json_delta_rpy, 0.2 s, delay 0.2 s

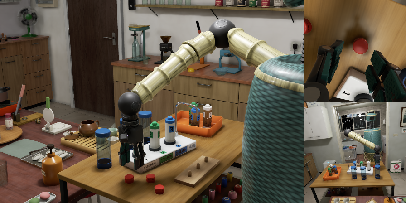R 621 173 972, -1 -1 -100, 95 30 -2, 53. Base. Camera -454 936 1616, 74 -60 -29, -63 -78 -1

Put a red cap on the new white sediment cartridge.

{"arm": {"position": {"x": 0.0, "y": 1.4, "z": -2.6}, "rotation": {"roll": 0.0, "pitch": -0.2, "yaw": 0.0}}}
